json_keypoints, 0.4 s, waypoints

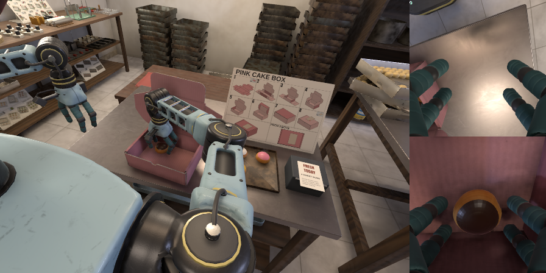R 528 38 878, 5 3 -100, 8 100 4, 62, tips 19 -39 131, 19 39 131, -19 39 131, -19 -39 131. L 419 268 1019, 0 0 -100, 34 94 0, 62, tips 18 39 131, 19 -39 131, -19 -39 131, -19 39 131. Base. Camera -1 -233 1447, 74 14 -66, 25 -97 8
{"right": {"points": [521.8, 34.0, 998.2, 524.7, -3.0, 877.0, 531.6, 78.6, 879.9], "thumb": [18.5, -39.3, 130.9], "index": [18.6, 38.9, 131.0], "middle": [-18.6, 38.8, 130.8], "ring": [-18.6, -39.2, 131.3]}, "left": {"points": [419.1, 268.6, 1139.3, 432.8, 306.5, 1019.2, 405.1, 229.8, 1019.5], "thumb": [18.5, 39.0, 131.2], "index": [18.6, -38.7, 131.2], "middle": [-18.6, -39.0, 131.1], "ring": [-18.6, 38.6, 131.0]}, "base": [0.0, 0.0, 0.000]}

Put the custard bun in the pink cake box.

{"right": {"points": [508.0, 8.6, 1086.2, 514.8, -25.7, 964.3, 520.9, 56.2, 969.3], "thumb": [18.5, -39.1, 130.9], "index": [18.6, 39.2, 131.2], "middle": [-18.6, 39.2, 131.1], "ring": [-18.6, -39.4, 131.5]}, "left": {"points": [419.0, 268.3, 1139.4, 432.8, 306.4, 1019.3, 405.0, 229.5, 1019.5], "thumb": [18.5, 39.1, 130.5], "index": [18.6, -39.6, 130.5], "middle": [-18.6, -38.9, 131.1], "ring": [-18.6, 38.9, 131.0]}, "base": [-0.1, 0.2, 0.000]}
